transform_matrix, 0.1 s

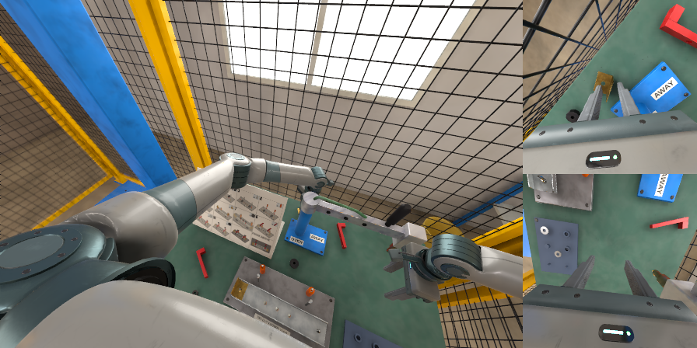R 407 -304 1012, 0 1 -100, 100 -1 0, 72. L 640 6 888, 0 0 -100, -64 -77 0, 37. Base. Camera 130 29 1667, 63 27 -73, 39 -92 0
right matrix: 0.010 1.000 -0.002 0.407 1.000 -0.010 0.006 -0.304 0.006 -0.002 -1.000 1.012; gripper: 0.072
left matrix: 0.772 -0.636 -0.001 0.640 -0.636 -0.772 0.002 0.006 -0.002 0.000 -1.000 0.888; gripper: 0.037
base: 0.000 0.000 0.000

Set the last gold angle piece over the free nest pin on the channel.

left matrix: 0.772 -0.636 -0.003 0.640 -0.636 -0.772 0.003 0.006 -0.004 0.000 -1.000 0.888; gripper: 0.000
